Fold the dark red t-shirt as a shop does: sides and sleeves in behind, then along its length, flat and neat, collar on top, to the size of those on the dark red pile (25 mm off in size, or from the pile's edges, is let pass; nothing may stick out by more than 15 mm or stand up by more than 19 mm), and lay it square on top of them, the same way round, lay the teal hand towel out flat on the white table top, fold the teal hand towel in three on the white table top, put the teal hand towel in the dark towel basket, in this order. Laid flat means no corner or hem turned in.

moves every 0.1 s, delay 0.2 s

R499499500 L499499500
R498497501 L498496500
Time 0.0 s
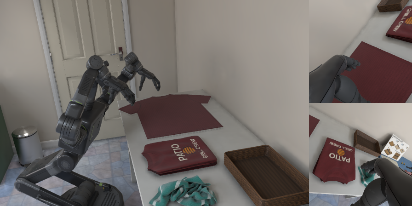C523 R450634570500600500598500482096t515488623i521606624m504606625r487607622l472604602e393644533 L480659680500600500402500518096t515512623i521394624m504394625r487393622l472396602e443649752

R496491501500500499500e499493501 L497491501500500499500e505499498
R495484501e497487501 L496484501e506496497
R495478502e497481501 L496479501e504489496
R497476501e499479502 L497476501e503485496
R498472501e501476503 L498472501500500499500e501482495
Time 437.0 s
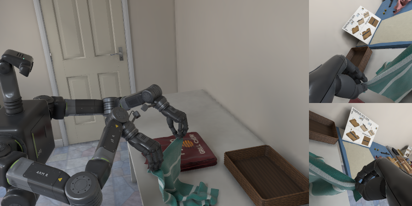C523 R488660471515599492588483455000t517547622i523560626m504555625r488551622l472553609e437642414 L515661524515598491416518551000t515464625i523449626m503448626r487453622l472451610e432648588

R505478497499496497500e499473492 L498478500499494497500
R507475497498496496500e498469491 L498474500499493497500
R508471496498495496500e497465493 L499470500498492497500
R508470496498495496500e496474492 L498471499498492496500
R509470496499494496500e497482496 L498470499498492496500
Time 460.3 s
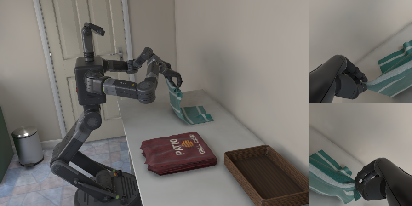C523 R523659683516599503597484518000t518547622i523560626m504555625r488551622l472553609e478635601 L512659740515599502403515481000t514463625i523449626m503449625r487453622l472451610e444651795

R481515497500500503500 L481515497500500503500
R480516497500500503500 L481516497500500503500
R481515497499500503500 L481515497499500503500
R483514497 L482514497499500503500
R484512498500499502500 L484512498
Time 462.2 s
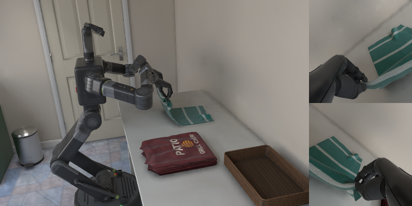C523 R506674679507600501598493519000t517547622i523560626m504555625r488551622l472553609e475642596 L495673737507600501402507481000t514462625i523449626m503449626r487453622l472451610e438659798

R502499501 L502499501 B497500500
R503498501 L503498501 B495500500
R504498501 L504498501 B494500500
R505498501 L505499501 B493500500
R506499502 L506499502 B493499500
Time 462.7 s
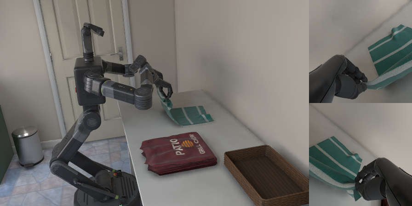C523 R507674680507600501598493519000t517547622i523560626m504555625r488551622l472553609e473642596 L495674737507600501402507481000t514462625i523449626m503449626r487453622l472451610e436659797

R508499502 L508499502 B492499499
R509499502 L508499501 B491500499
R510499501 L509499502 B490500500
R509499503 L509499503 B489500500
R510499503 L511498503 B488499500
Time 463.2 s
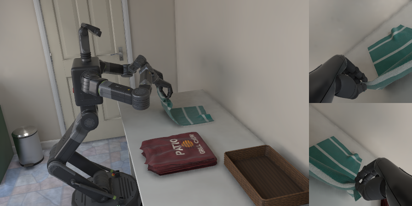C523 R507674679507600501598493519000t517547622i523560626m504555625r488551622l472553609e470642596 L496674737507600501402507481000t514462625i523449626m503449626r487453622l472451610e434659796

R511499503 L512498502 B487499499
R512498502 L512499503 B486499499
R513498502 L512499503 B486500499
R513499504e503496505 L513499504 B485500500
R514499504 L514499504 B485500500
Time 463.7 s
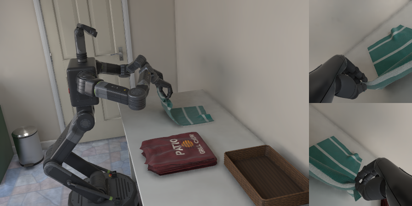C523 R507674679507600501598493519000t517547622i523560626m504555625r488551622l472553609e465642597 L496674737506600501402507481000t514462625i523449626m503449626r487453622l472451610e429658793

R515498504 L514499504 B484499500
R515499503 L515499503 B484499499
R515499503 L516498503 B483499499
R515499503 L515498503 B483500499
R516498504 L515499504 B483500500
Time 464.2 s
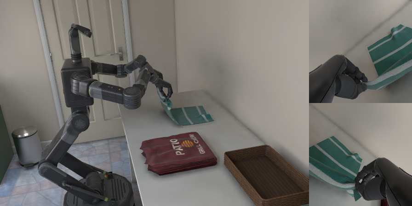C523 R506674679507600501598493519000t517547622i523560626m504555625r488551622l472553609e457641598 L496674737506600501402506481000t514462625i523449626m503449626r487453622l472451610e422657789

R516498504 L516499504 B483500500
R516499504 L517499504e505494496 B483499499
R516499503 L516499504 B483499499
R516499503 L515498503 B483499499
R516499504 L516499503 B482499500
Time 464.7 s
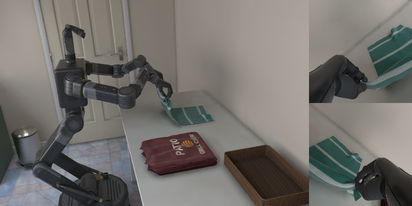C523 R507674679507600501598493518000t517547622i523560626m504555625r488551622l472553609e451641600 L496674737506600501402506481000t514462625i523449626m503449626r487453622l472451610e417655785

R516498504 L516499504 B482499500
R515498504 L515499504 B483500500
R515498503 L515498504 B483500499
R516499504 L515498504 B484500499
R516499503 L515499504 B484499499
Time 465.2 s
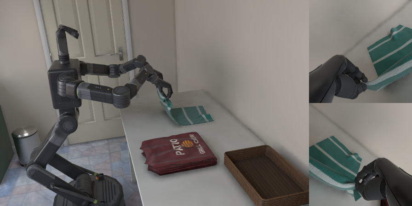C523 R506674679507600501598493518000t517547622i523560626m504555625r488551622l472553609e444641603 L495674737506600501402506482000t514462625i523449626m503449626r487453622l472451610e411653780

R514498503 L514499502 B485499500
R513498503 L514499502 B485499500
R513499503e504495511 L513498503 B485500499
R512499503 L512498503 B486500499
R511498502 L511498503 B487500500
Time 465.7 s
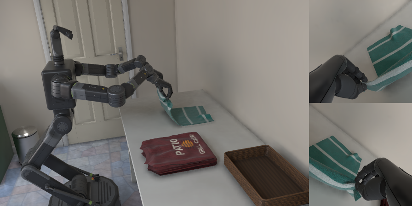C523 R506674679507600501598493518000t517547622i523560626m504555625r488551622l472553609e436639608 L496674736506600501402506482000t514462625i523449626m503449626r487453622l472451610e405651773

R511498503 L511499503 B488499500
R511499502 L510499502 B488499499
R509499502 L509499502 B489500499
R508499501 L508498502 B490500500
R508498502 L507499502 B491500500
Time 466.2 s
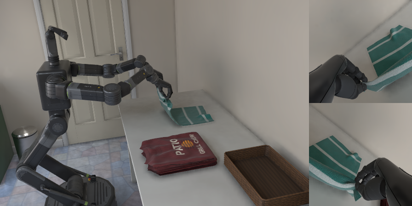C523 R506674678507600501598493518000t517547622i523560626m504555625r488551622l472553609e431638610 L496674736506600501402506482000t514462625i523449626m503449626r487453622l472451610e402649769

R507498502 L506499502 B492499500
R505499501 L506499501 B494500500
R504499500 L505498501 B495500500
R504499501 L504499501 B495500499
R503499502 L502499501 B496500500
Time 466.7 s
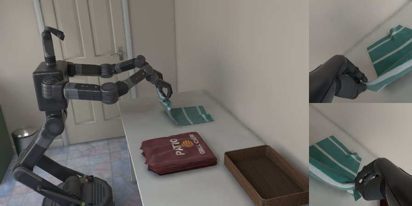C523 R506674678507600501598493518000t517547622i523560626m504555625r488551622l472553609e427638613 L495674736507600501402507482000t514462625i523449626m503449626r487453622l472451610e399648765

R501498500 L500498500 B497500500
R500498500 L500498500
hold
L500499500
hold
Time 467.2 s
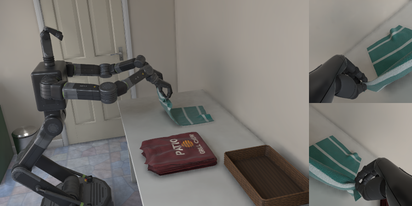C523 R506674678507600501598493518000t517547622i523560626m504555625r488551622l472553609e426638615 L495674736507600501402507482000t514462625i523449626m503449626r487453622l472451610e398647764

hold
hold
hold
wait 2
R497501500 L497501500
R494503500 L494503500
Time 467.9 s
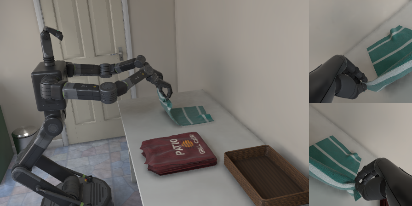C523 R506674678507600501598493518000t517547622i523560626m504555625r488551622l472553609e426638614 L496674736507600501402507482000t514462625i523449626m503449626r487453622l472451610e398647763

R490505499500500501500 L490505500500500501500
R488507499 L487507499
R486509500500499501500 L485510499500500501500
R484511499500499502500 L484512500500500502500
R483512499499500502500 L483511499
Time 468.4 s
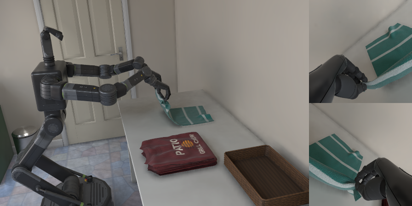C523 R502677678506600501598494518000t517547622i523560626m504555625r488551622l472553609e425639612 L492677736506600501402506482000t514462625i523449626m503449626r487453622l472451610e397649766

R483512499499500502500 L482512499500499502500
R484511498 L483512499
R483512498500500502500 L483512499499500501500
R483512498500500502500 L483512499499500502500
R484512498500499502500 L483511499
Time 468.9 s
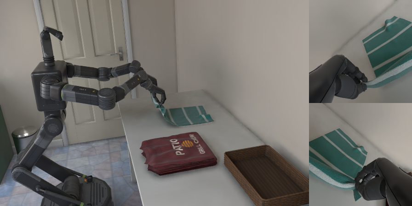C523 R494683677504600500598496518000t517547622i523560626m504555625r488551622l472553609e424644607 L483684735503600501402503481000t514462625i523449626m503449626r487453622l472451610e392655770

R483512498 L483511498500500502500
R483511498499500502500 L483511498
R483511497e497503493 L483512497500500502500
R483512497500500502500 L483512497
R484511497 L483511497500500501500
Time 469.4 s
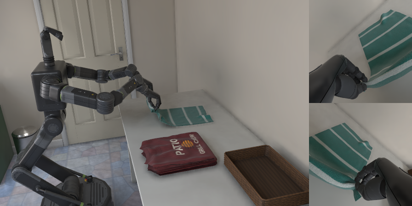C523 R486690676500600500598500519000t517547622i523560626m504555625r488551622l472553609e422648603 L475690734501600500402501481000t514462625i523449626m503449626r487453622l472451610e388660774

R483512497 L483512498500500501500
R483512497500500501500 L483512498500500502500
R483512497499500502500 L483512497e493505506
R483511497 L483512497
R483511498 L483512497500500501500
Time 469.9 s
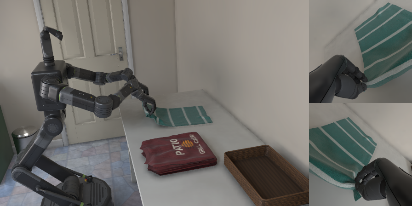C523 R476698674498600499598502519000t517547622i523560626m504555625r488551622l472553609e419652597 L465698732498600500402498481000t514462625i523449626m503449625r487453622l472451610e382666778

R483511497500500501500 L483511497
R483512497 L483511497499500502500
R483511497500500501500 L483511497
R483511497500500502500 L483511497
R483510497e496503493 L482511497500500501500
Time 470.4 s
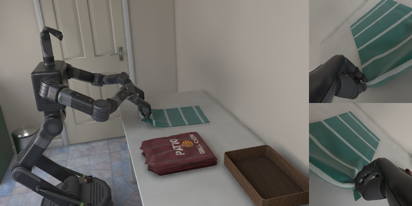C523 R469704673497600499598504519000t517547622i523560626m504555625r488551622l472553609e417655594 L458704731496600499402496481000t514462625i523449626m503449625r487453622l472451610e378669780

R482510497 L482510497500500502500
R481510497500500501500 L482509497
R481510497499500502500 L482509497500500501500
R482509496 L481509497500500501500
R482509497500500502500 L482509497500500502500
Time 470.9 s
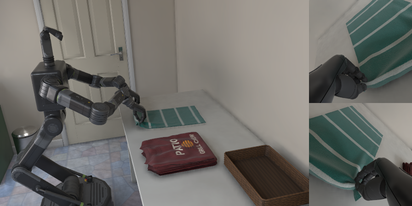C523 R460710671494600499598506519000t517547622i523560626m504555625r488551622l472553609e415658591 L449710729494600499402494481000t514462625i523449626m503449625r487453622l472451610e373672782

R483508497 L484508498
R485506498500499501500 L485507498
R489504498 L488505498500500501500
R492502499500500501500 L491503498
R495501499
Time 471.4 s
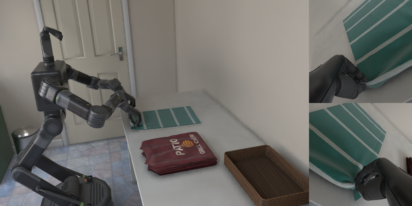C523 R451714670492600498598508519000t517547622i523560626m504555625r488551622l472553609e412660588 L440714728493600499402492481000t514462625i523449626m503449625r487453622l472451610e369675783

hold
hold
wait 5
R499499500499500501500 L499499499499500501500
R499499500499500503500 L499499499499500503500e504496500
R499498500499500505500 L499498500499500505500
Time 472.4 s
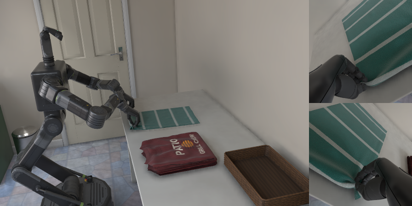C523 R450715669491600498598509519000t517547622i523560626m504555625r488551622l472553609e412661587 L439715727492600499402491481000t514462625i523449626m503449625r487453622l472451610e368676784

R499498500499500506500 L498498500499500507500
R498498500499500508500 L498498500498500508500
R498499499499500509500 L499498499498500509500
R499499500498500509500e506494506 L499499500498500510500
R500499500498500509500 L499499500499500510500
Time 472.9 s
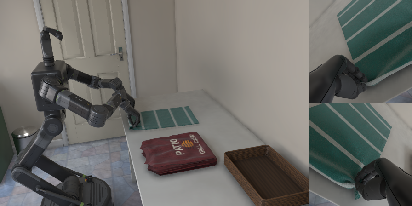C523 R449715669478598496596522519000t517547622i523560626m504555625r488551622l472553609e413660590 L438714727479598495404478482000t514462625i523450626m503449625r487453622l472451610e371674782

R500498500498500509500 L500499500499500510500
R500499500499500509500 L501499500498500509500
R501501500499500508500 L501501500498500508500
R501503500499500507500 L501503500499500506500
R501505500499500506500 L501505500500500505500
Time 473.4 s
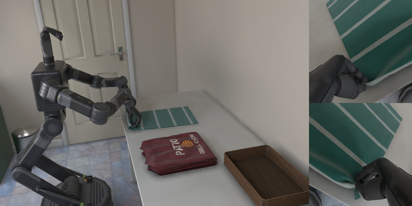C523 R449715669464593493591537518000t517547622i523560626m504555625r488551622l472553609e416658593 L438715727464593492409463482000t514462625i523450626m503449625r487453622l472451610e375673780

R502506500499500504500 L502506501500500504500
R502505500499500503500 L501505501499500504500
R501504500 L500505501
R500503500500500501500 L500502500
L500500500
